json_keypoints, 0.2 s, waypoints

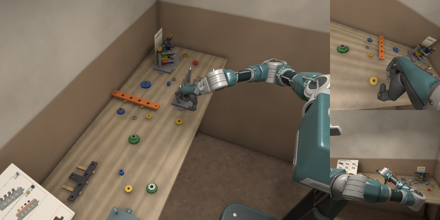R 533 -188 114, 8 19 -98, 93 -36 1, 26, tips 16 18 106, 16 75 107, 6 44 74, -10 40 66, -21 39 60. Base. Camera 311 543 924, 27 -62 -74, -92 -40 0
{"arm": {"points": [522.7, -211.1, 231.8, 511.4, -179.9, 114.2, 554.3, -196.5, 114.6], "thumb": [15.9, 18.4, 106.4], "index": [16.3, 75.1, 107.4], "middle": [6.4, 43.7, 74.2], "ring": [-10.1, 40.2, 65.9], "little": [-21.0, 38.7, 59.9]}, "base": [0.0, 0.0, 0.000]}

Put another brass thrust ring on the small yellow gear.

{"arm": {"points": [522.9, -208.7, 183.4, 510.8, -177.2, 65.9, 554.2, -193.1, 66.3], "thumb": [16.0, 18.5, 107.2], "index": [16.1, 75.1, 107.3], "middle": [6.4, 43.8, 73.7], "ring": [-10.1, 40.3, 65.8], "little": [-20.7, 38.6, 60.0]}, "base": [0.2, 0.2, 0.000]}
